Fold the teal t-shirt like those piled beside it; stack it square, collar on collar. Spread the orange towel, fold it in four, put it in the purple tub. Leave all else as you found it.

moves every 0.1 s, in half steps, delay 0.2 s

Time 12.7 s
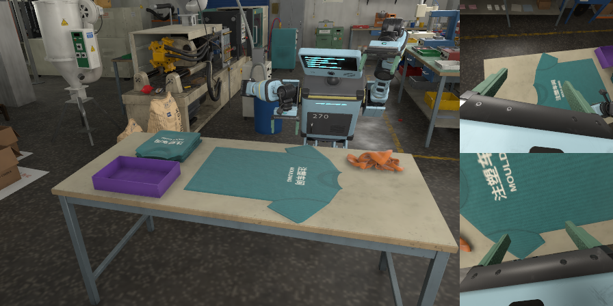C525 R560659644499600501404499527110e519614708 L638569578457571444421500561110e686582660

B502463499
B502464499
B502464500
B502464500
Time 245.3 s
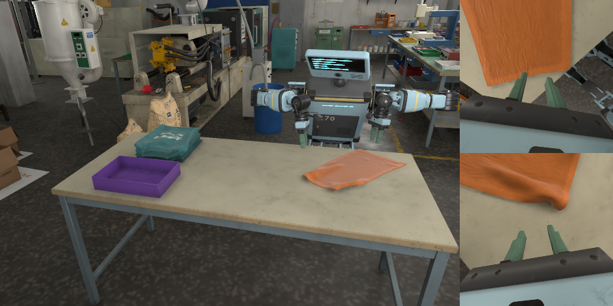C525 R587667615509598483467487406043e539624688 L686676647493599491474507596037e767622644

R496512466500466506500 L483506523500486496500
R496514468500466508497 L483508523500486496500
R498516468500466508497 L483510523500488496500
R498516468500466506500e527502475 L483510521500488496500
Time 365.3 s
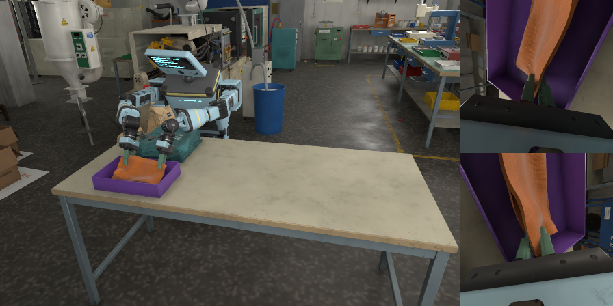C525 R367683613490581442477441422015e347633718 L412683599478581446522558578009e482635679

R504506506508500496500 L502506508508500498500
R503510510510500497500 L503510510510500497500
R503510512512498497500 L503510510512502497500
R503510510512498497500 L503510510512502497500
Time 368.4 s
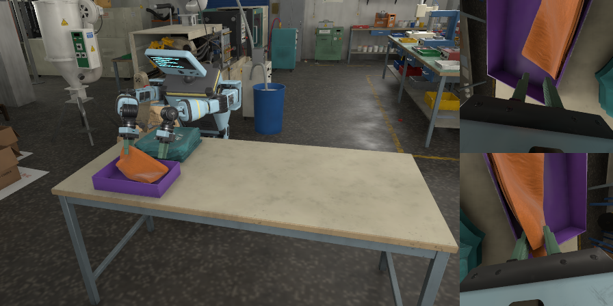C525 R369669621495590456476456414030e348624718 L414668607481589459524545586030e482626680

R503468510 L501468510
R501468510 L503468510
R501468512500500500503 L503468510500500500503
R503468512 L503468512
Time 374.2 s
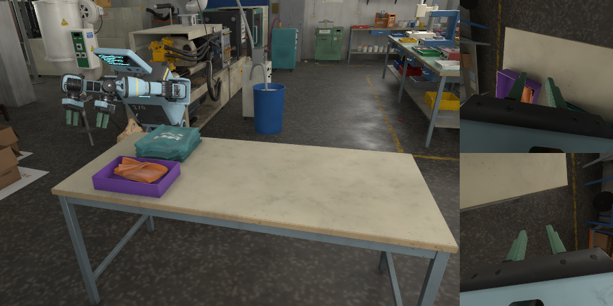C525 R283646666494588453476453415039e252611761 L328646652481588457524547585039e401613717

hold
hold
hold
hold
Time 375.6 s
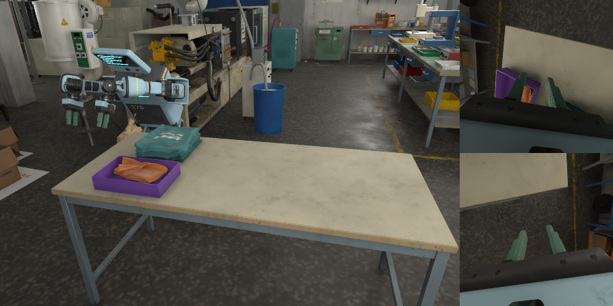C525 R286646665496588453479453414039e252611757 L331646653483588456521547586039e403613721

B501480538
B501478542
B501475546
B501473551
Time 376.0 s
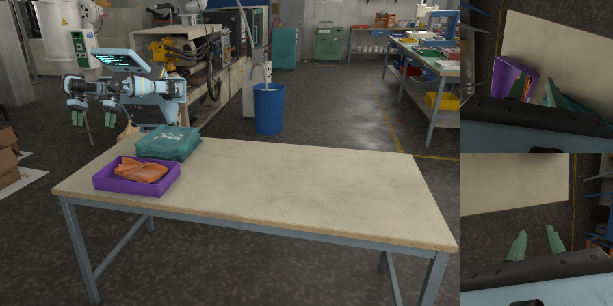C525 R296646660501588453488453412039e253611748 L343646653487588454511547588039e407613729

B501471555
B502469559
B502468562
B502466565
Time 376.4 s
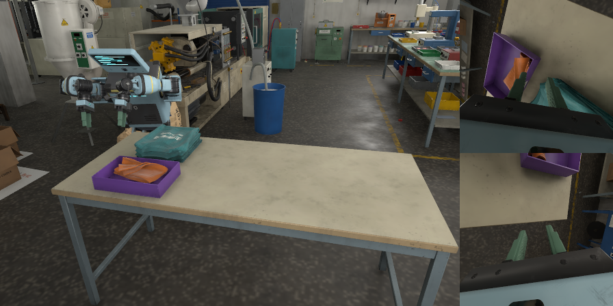C525 R313646656508588454502453412039e256611734 L360646656495588453497547588039e411613741

B502465568
B502464569
B503462571
B503461573
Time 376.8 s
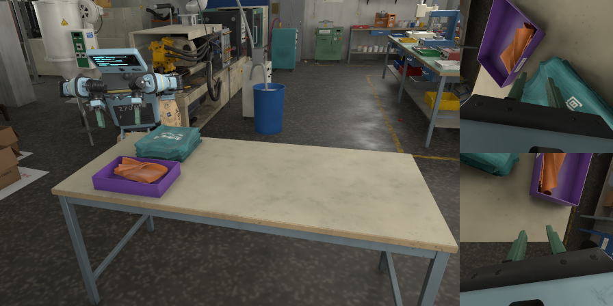C525 R334646654517588456520453414039e263611719 L381646663504588453480547586039e414613758

B503461574
B503461574
B503461575
B502462574
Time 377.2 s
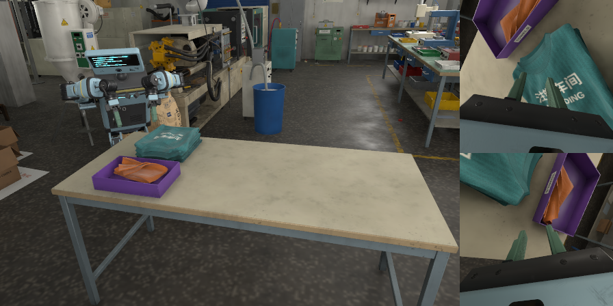C525 R358646656527588461539453420039e275611704 L401646676515588455461547579039e412613776

B502462574
B503462573
B503462572
B502463570
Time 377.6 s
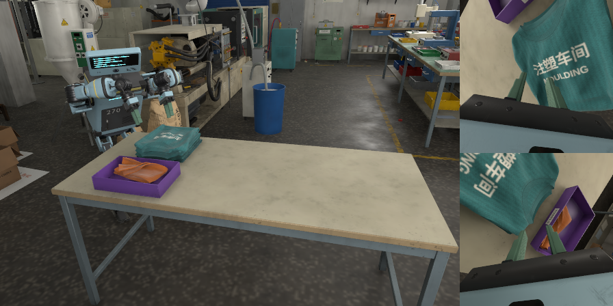C525 R384646666536588469558453433039e289611692 L421646696526588460442547567039e407613793

B502465568
B502466566
B502467563
B502469559
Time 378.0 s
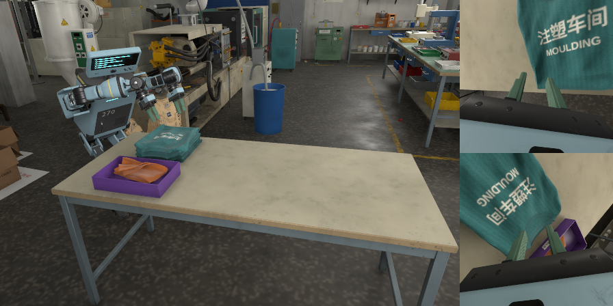C525 R401646677541588476569453445039e305611685 L431646713533588466431547555039e399613808

B502471556
B501472552
B501475548
B501477544
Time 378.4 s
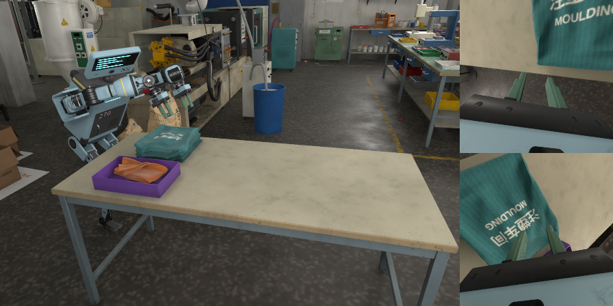C525 R415646690544588484578453458039e318611680 L439646731538588472422547542039e390613818

B501480539
B500482534
B500485528
B500488523
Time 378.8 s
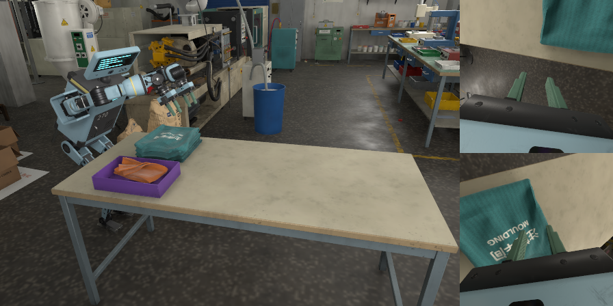C525 R424646701546588490583453468039e328611679 L442646745541588477417547531039e383613824

B500491518
B500493513
B500496507
hold
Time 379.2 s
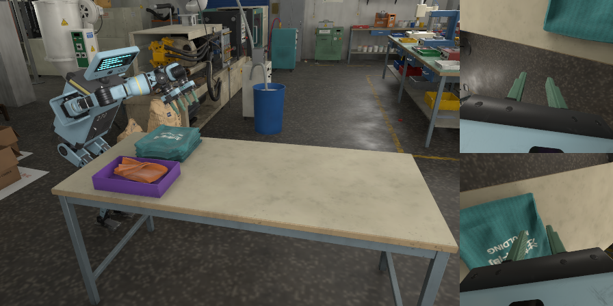C525 R427646707547588493584453474039e333611679 L442646752543588480416547526039e379613827

B500498500
B501494500
B501491500
B502488500
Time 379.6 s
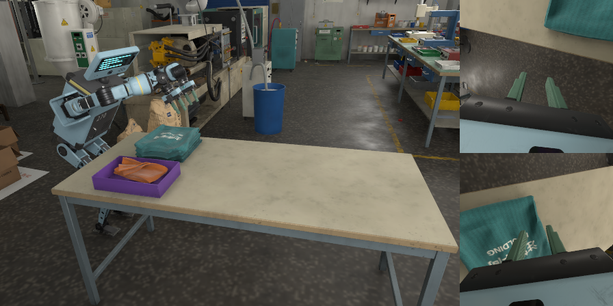C525 R428646708547588493585453475039e333611678 L442646753543588480415547525039e379613826

B502484500
B502481500
B502479500
B503476500
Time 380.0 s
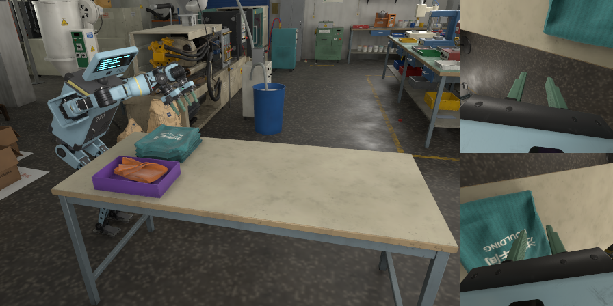C525 R427646702547588493585453475039e332611671 L442646747543588480415547525039e378613820

B503474501
B503472501
B504470500
B504467500
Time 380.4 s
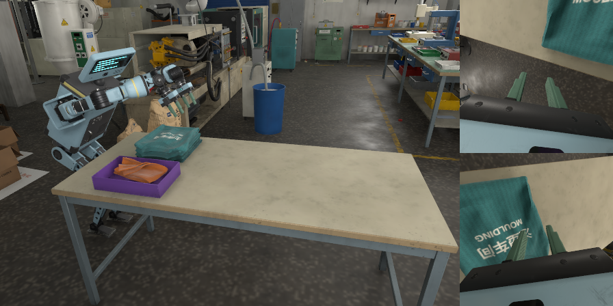C525 R425646691547588493585453475039e330611660 L440646736543588480415547525039e375613809

B504465500
B504464500
B504463500
B505462500
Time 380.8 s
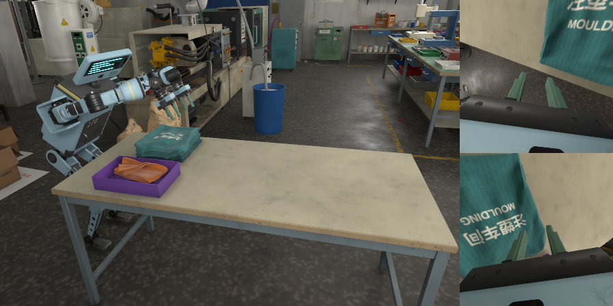C525 R422646674547588493585453475039e327611645 L437646719543588480415547525039e373613794

B505462500
B505461500
B504461500
B504461500
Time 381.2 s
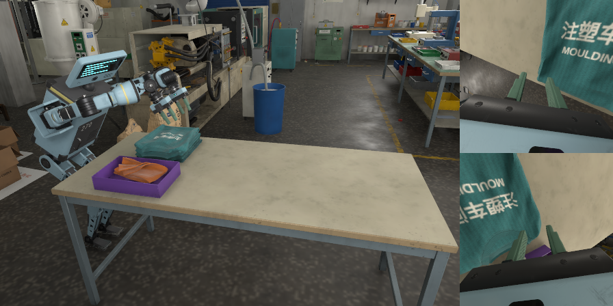C525 R420646660547588493585453475039e325611629 L434646705543588480415547525039e370613777

B505462500
B505462501
B504463501
B504465500
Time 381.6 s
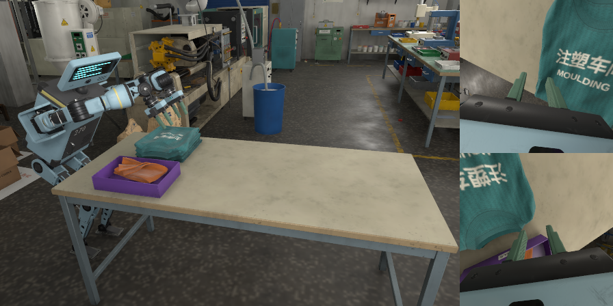C525 R417646643547588493585453475039e322611612 L431646688543588480415547525039e367613760

B504467500
B504468500
B504469500
B503471500
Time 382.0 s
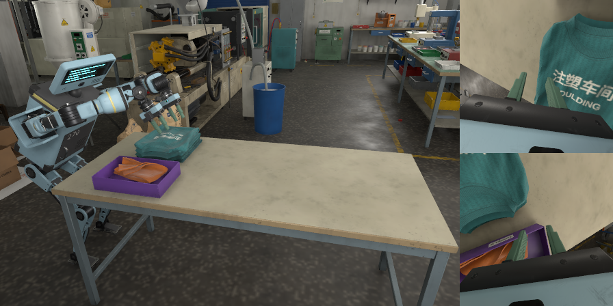C525 R414646628547588493585453475039e319611597 L429646673543588480415547525039e365613746

B503474500
B503477500
B502480500
B502483500
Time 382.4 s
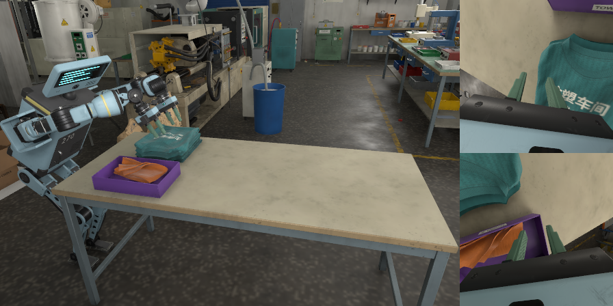C525 R412646616547588493585453475039e317611585 L427646661543588480415547525039e363613734

B502486500
B501489500
B501492500
B501495500
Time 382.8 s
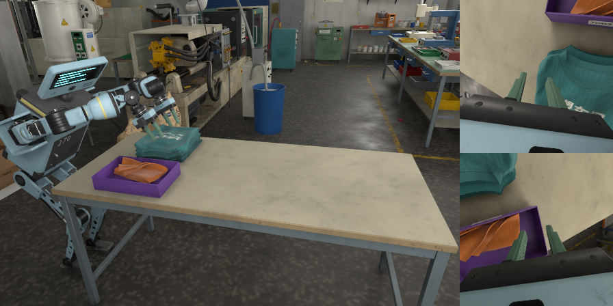C525 R411646608547588493585453475039e316611579 L425646653543588480415547525039e361613728

hold
hold
hold
hold
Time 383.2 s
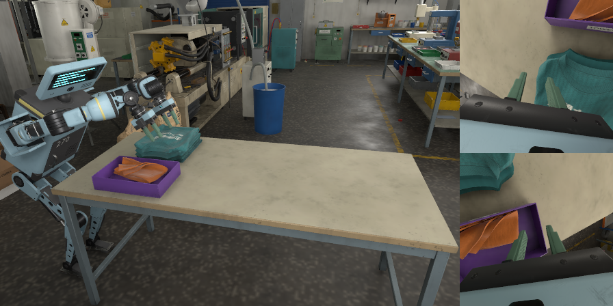C525 R411646607547588493585453475039e316611578 L425646652543588480415547525039e361613726

hold
R484512491502504508506
R469524484505510518515
R459532478507512524500
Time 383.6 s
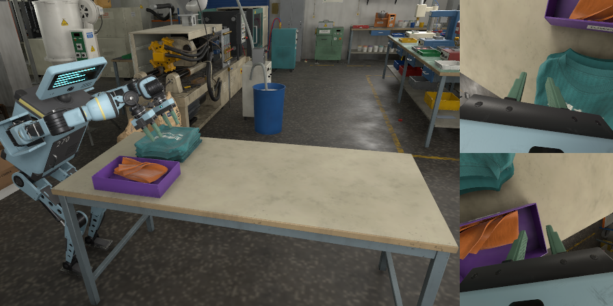C525 R410647607546589493585454474041e316611577 L425646652543588480415547525039e361613726

R453534476509512526510
R451536473509514526500
R449538473507516528508
R451536475507514528500
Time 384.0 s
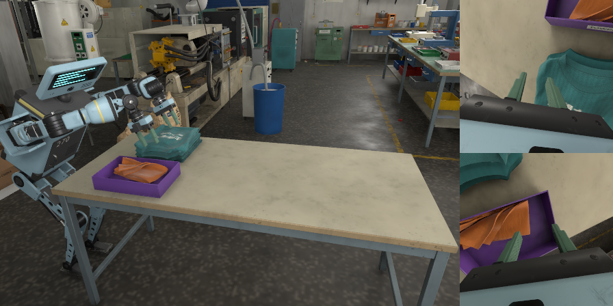C525 R401653602529596495589471464064e315614574 L425646652543588480415547525039e361613726

R453534476509514528507
R457530478507512526500
R463526482505510522500e494504492
R478514491503506512500e494500494
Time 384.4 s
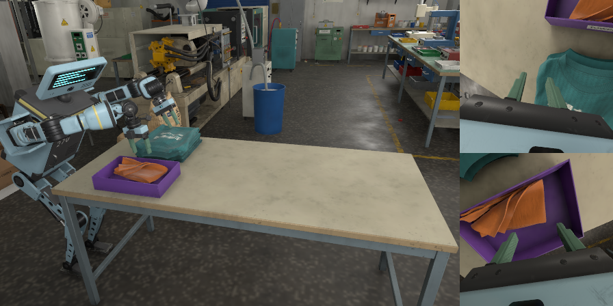C525 R390661596508600498588492453079e314618571 L425646652543588480415547525039e361613726

R494502496
hold
R500500500
hold
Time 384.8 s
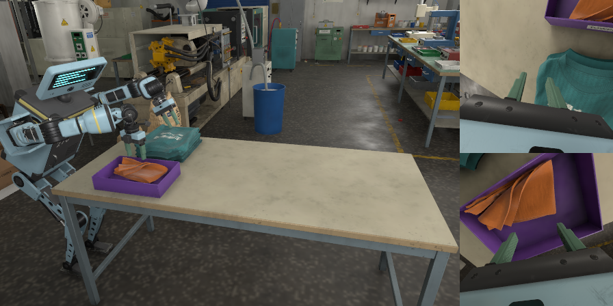C525 R386664594500600500587500450079e314618570 L425646652543588480415547525039e361613726

R500502500500500500497
R504514504500500500497
R506528508
R506536508500502500500
R506538508500502500495
